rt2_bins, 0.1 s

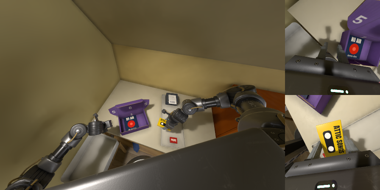R 369 -269 129, 18 20 -96, 79 -62 2, 70. L 468 178 139, 43 -10 -90, 6 -99 14, 30. Base. Camera 124 -18 875, 61 -15 -78, -24 -97 0

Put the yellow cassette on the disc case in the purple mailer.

0 135 146 128 130 127 114 103 128 128 128 128 128 128 185 128 128 128
